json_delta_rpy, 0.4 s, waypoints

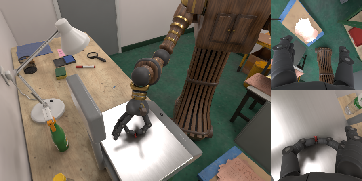R 790 -392 114, 58 4 -81, 39 -89 24, 7, tips 0 -15 129, 23 82 143, 0 10 131, -23 82 143. L 699 237 113, 0 0 -100, 0 -100 0, 126, tips 0 76 145, 23 -74 147, 0 -74 147, -23 -74 147. Camera 1175 -306 708, -73 -16 -67, -23 97 1

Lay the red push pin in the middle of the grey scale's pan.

{"right": {"position": {"x": -8.0, "y": 2.1, "z": 25.0}, "grip": 0.18, "thumb": {"thumb_x": 0.0, "thumb_y": -6.0, "thumb_z": 0.0}, "index": {"index_x": 0.0, "index_y": 19.2, "index_z": -13.0}, "middle": {"middle_x": 0.0, "middle_y": 9.9, "middle_z": -0.1}, "ring": {"ring_x": 0.0, "ring_y": 19.2, "ring_z": -13.0}}, "left": {"position": {"x": -0.1, "y": 0.0, "z": 0.1}}}
